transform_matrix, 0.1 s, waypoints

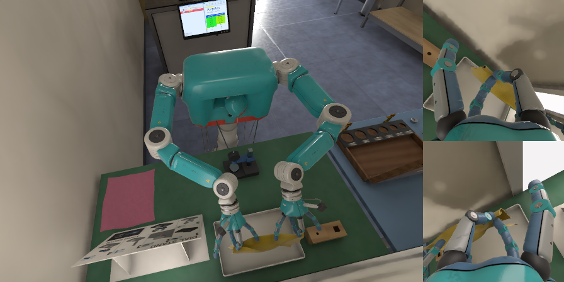R 707 -79 231, 75 5 -66, -62 -30 -73, 0, tips 0 -6 120, 76 0 122, 0 7 118, -76 0 121. L 691 130 232, 74 6 -66, 66 5 75, 0, tips 0 8 121, 76 0 121, 0 -2 116, -75 0 122. Base. Camera 804 -123 980, -58 1 -81, 11 99 -7
right matrix: 0.237 -0.618 0.750 0.707 -0.952 -0.301 0.053 -0.079 0.193 -0.727 -0.659 0.231; gripper: 0.000; thumb: 0.000 -0.006 0.120; index: 0.076 0.000 0.122; middle: 0.000 0.007 0.118; ring: -0.076 0.000 0.121
left matrix: -0.078 0.663 0.745 0.691 0.997 0.053 0.058 0.130 -0.001 0.747 -0.665 0.232; gripper: 0.000; thumb: 0.000 0.008 0.121; index: 0.076 0.000 0.121; middle: 0.000 -0.002 0.116; ring: -0.075 0.000 0.122
base: 0.000 0.000 0.000

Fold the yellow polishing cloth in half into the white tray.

right matrix: 0.238 -0.610 0.756 0.754 -0.952 -0.302 0.055 -0.095 0.195 -0.733 -0.652 0.172; thumb: 0.000 0.020 0.097; index: 0.076 0.000 0.121; middle: 0.000 -0.024 0.088
left matrix: -0.078 0.656 0.750 0.737 0.997 0.055 0.055 0.115 -0.005 0.752 -0.659 0.173; thumb: 0.000 -0.018 0.097; index: 0.077 0.000 0.122; middle: 0.000 0.025 0.088
